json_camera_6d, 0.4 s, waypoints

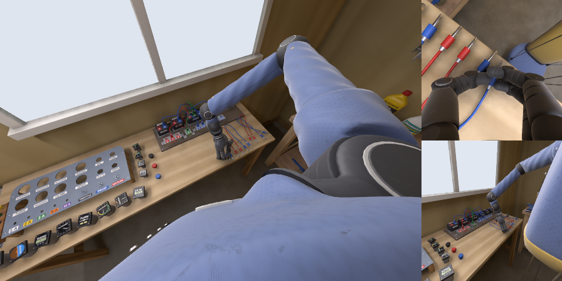R 111 105 953, 35 72 60, -47 69 -55, 0, tips 0 -12 158, 15 0 157, -15 14 160. Base. Head -24 57. Camera 866, 0 -55 -84
{"arm": {"position": [0.111, 0.105, 0.953], "rotation": [0.808, 0.091, -0.583, -0.474, 0.688, -0.550], "gripper": 0.000, "thumb": [0.000, -0.012, 0.158], "index": [0.015, 0.000, 0.157], "middle": [-0.015, 0.014, 0.160]}, "base": [0.000, 0.000, 0.000], "head": [-0.411, 0.988]}

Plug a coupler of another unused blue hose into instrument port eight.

{"arm": {"position": [0.112, 0.105, 0.953], "rotation": [0.806, 0.089, -0.585, -0.475, 0.688, -0.549], "gripper": 0.000, "thumb": [0.000, -0.006, 0.153], "index": [0.015, -0.002, 0.156], "middle": [-0.015, 0.005, 0.157]}, "base": [0.000, 0.000, 0.000], "head": [-0.409, 0.987]}
